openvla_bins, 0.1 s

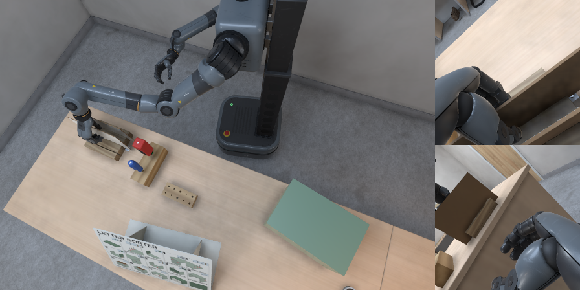R -283 -355 1291, 18 96 -23, -95 23 20, 36, tips 17 21 124, 26 73 125, 6 73 124, -15 73 121. L -549 -60 1107, 21 9 97, 35 -94 1, 21, tips 17 -28 124, 25 -65 125, 6 -65 125, -14 -65 121. Base. Camera 1094, -9 -34 -94

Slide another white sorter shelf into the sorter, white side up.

128 128 128 128 128 128 96 128 128 128 128 128 128 128 128 128 128 128 128 128 128 128 128 128 128 49 128 126 128 128 130 128 128 130 128 128 130 128 128 128 128
